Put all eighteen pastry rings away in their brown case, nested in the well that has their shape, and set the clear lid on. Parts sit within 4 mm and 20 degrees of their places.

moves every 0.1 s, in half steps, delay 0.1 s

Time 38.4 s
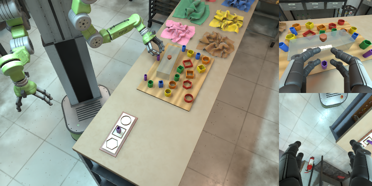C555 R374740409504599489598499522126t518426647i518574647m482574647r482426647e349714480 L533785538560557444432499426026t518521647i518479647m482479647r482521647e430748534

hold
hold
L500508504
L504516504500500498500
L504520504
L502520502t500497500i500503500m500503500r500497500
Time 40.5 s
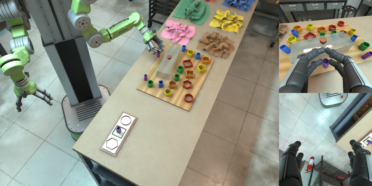C555 R374740409504599489598499522126t518426647i518574647m482574647r482426647e349713480 L533777535560557444432500427000t518505647i518492646m482485647r482517647e429747533

L480450413500512500500
L475474397498516500500
L472488388498516500500
L471498386498516500500i500504498
L468500388498516500500t500498498
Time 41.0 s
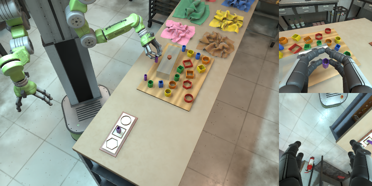C555 R374740409504599489598499522126t518426647i518574647m482574647r482426647e349713480 L527770509553558438424500436000t518505647i518492646m482485647r482517647e420746533

L468500388498516500500
L468500390498516500500
L466500388498516500500
L464500389498516500500
L460500389500516500500
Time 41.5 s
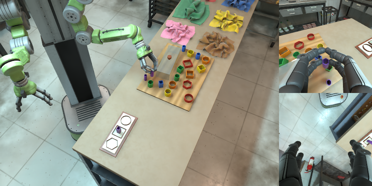C555 R374740409504599489598499522126t518426647i518574647m482574647r482426647e349713480 L519770480544558431416500446000t518505646i518492646m482485647r482517647e417746540

L458498391500516500500
L456498390498516500500
L456500392498516500500
L452500394498516500500i500503499
L449500396498516500500
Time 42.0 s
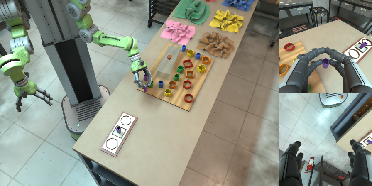C555 R374740409504599489598499522126t518426647i518574647m482574647r482426647e349713480 L508770451534558426409500458000t518505646i518492646m482485647r482517647e425746543

L445500395498518500500
L443500397500518500500
L443498399500516500500
L439498398500516500500
L437498400500516500500
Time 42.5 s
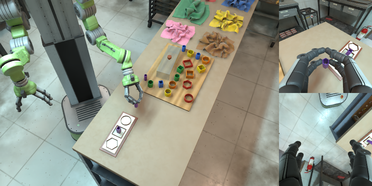C555 R374740409504599489598499522126t518426647i518574647m482574647r482426647e349713480 L493770425524558422404500471000t518505646i518492646m482485647r482517647e434747536

L435500402500516500500
L432500404498516500500
L432500406498516500500
L430500406500516502500
L430500408500516500500
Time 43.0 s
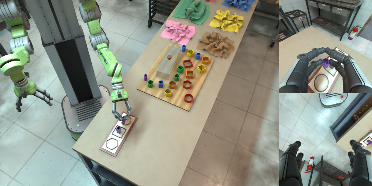C555 R374740409504599489598499522126t518426647i518574647m482574647r482426647e349713480 L476770399513557419401500484000t518505646i518492646m482485647r482517647e440746521

L433504414500516500500
L442510425500514500500
L458518447500510500500
L473524469500506500500
L489522489
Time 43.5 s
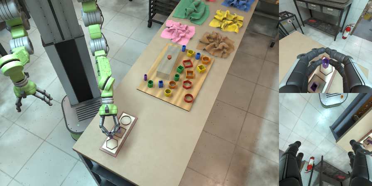C555 R374740409504599489598499522126t518426647i518574647m482574647r482426647e349713480 L462774382505558418400500494000t518505646i518492646m482485647r482517647e441743509

L498508498
L502504502
hold
hold
hold
L502520500
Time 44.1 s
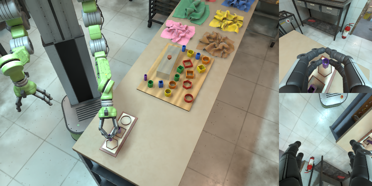C555 R374740409504599489598499522126t518426647i518574647m482574647r482426647e349713480 L462775382505558418400500494000t518505646i518492646m482485647r482517647e441743508

L502544500500498500500
L502556502
L500554502
L500538502
L500522502
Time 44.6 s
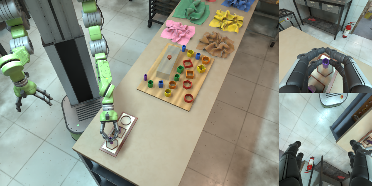C555 R374740409504599489598499522126t518426647i518574647m482574647r482426647e349713480 L462787381505558419400500493000t518505646i518492646m482485647r482517647e441744507

L500512504
L500508504t500498499
Lt500502500i500499500m500503499r500497499
Lt500510501i500492501m500498500r500501500
Lt500515501i500487501m500494500r500504500
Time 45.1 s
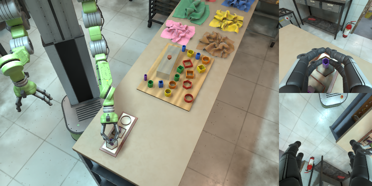C555 R374740409504599489598499522126t518426647i518574647m482574647r482426647e349713480 L462789382506557418400500493000t518507646i518491646m482485647r482517647e441744507

Lt500513501m500494500r500504500
Lt500507500i500493500
hold
hold
hold
hold
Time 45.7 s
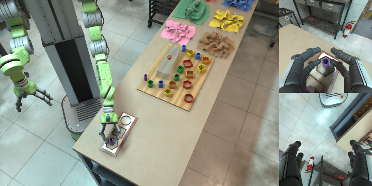C555 R374740409504599489598499522126t518426647i518574647m482574647r482426647e349713480 L463789382506558418400500493026t518521647i518479647m482479647r482521647e441744507

L501474506
L506452515500502498500
L516440538504506498500
Re500498498 L527448565506510501500e504512539
L538466587508514501500
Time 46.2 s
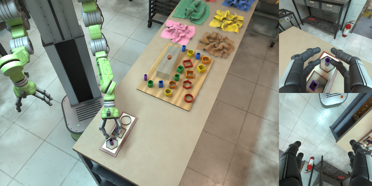C555 R373740409504599489598499522126t518426647i518574647m482574647r482426647e349713480 L466779389503559420400501497026t518521647i518479647m482479647r482521647e441745513

L545488602510516501500
L546500608512516499500
L548504610512518499500
L546506608510518499500
L546506608510516499500
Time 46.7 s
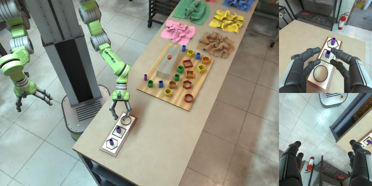C555 R374740409504599489598499522126t518426647i518574647m482574647r482426647e349713480 L477778416492566426401501512026t518521647i518479647m482479647r482521647e440747526

L546506608512516499500
L546506608512518499500
L546506610512518497500
L548506610512518497500
L548506610510516497500
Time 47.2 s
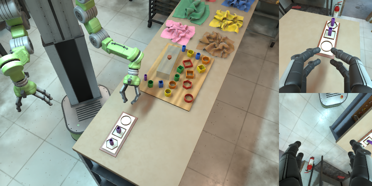C555 R374740409504599489598499522126t518426647i518574647m482574647r482426647e349713480 L488780444483573434404501526026t518521647i518479647m482479647r482521647e440746532

L546508608510516497500
L544506610512518497500
L546506610512518497500
L546506608513518495500
L546508608511516495500
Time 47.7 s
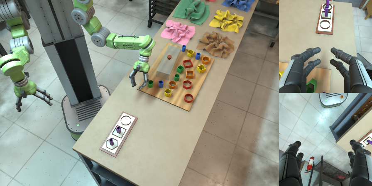C555 R374740409504599489598499522126t518426647i518574647m482574647r482426647e349713480 L500782471476579444408500540026t518521647i518479647m482479647r482521647e444744533

L543508603511516495500e532494504
L538510593511514495500e532494504
L526514569508512497500e526496503
L517516546506508499500e518496502
L507514523e510500501
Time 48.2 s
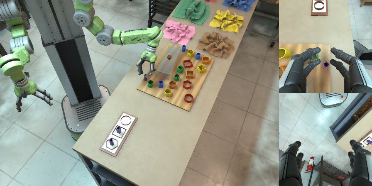C555 R374740409504599489598499522126t518426647i518574647m482574647r482426647e349713480 L508785492472583452413500550026t518521647i518479647m482479647r482521647e450743534

L503508508e504502500
Le500502500
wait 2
L498498502
L498500502
L496510502
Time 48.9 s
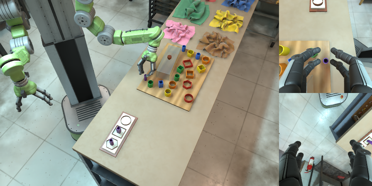C555 R374740409504599489598499522126t518426647i518574647m482574647r482426647e349713480 L509786493472584453414500550026t518521647i518479647m482479647r482521647e450743534

L494522499
L494528499
L498526500t500497500i500503500m500504500r500497500
L500520502t500495500i500505500m500506500r500495500
L498512502t500495500i500505500m500506500r500495500
